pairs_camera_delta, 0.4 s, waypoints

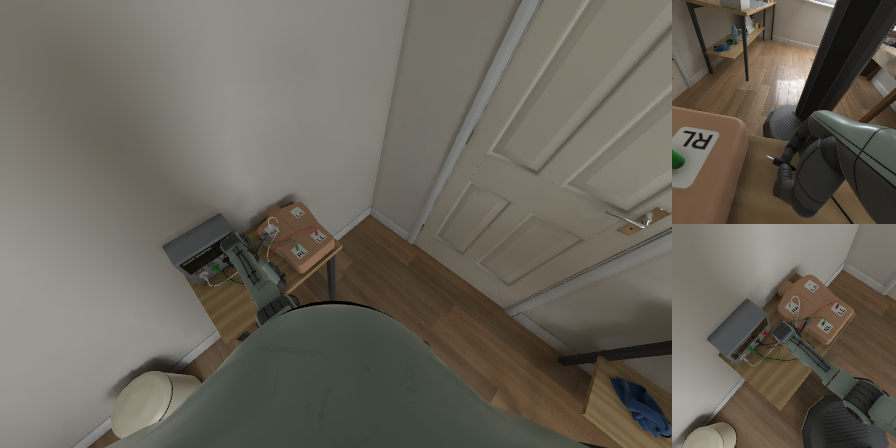R -231 225 950, 20 28 94, 49 80 -34, 0, tips 22 45 128, 25 67 130, 8 53 76, -14 51 68. Base. Camera 918, 0 -60 -80

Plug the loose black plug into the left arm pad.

position x=-4 y=-32 z=-28 rotation rx=+13.3 ry=-11.0 rz=+16.6 grip=+1 thumb thumb_x=+5 thumb_y=+23 thumb_z=-15 index index_x=+5 index_y=-22 index_z=-15 middle middle_x=+0 middle_y=+0 middle_z=+0 ring ring_x=+0 ring_y=+0 ring_z=+1 | base forward=+0 left=+0 turn_left=+0.0
